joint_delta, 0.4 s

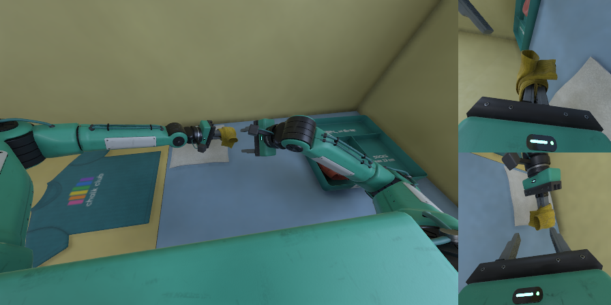R joints 38 46 -42 139 46 -77 153, 493 -120 174, 57 48 -67, 78 -5 63, 64. L joints 85 33 -110 103 87 -2 83, 593 -60 112, 26 -89 -38, -11 36 -93, 4. Torso joints 562. Base. Head -8 52. Camera 129 -11 586, 61 -8 -79, -14 -99 0

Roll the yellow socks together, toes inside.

R567494518423707446446506 L500500500500501500501497 B500500500
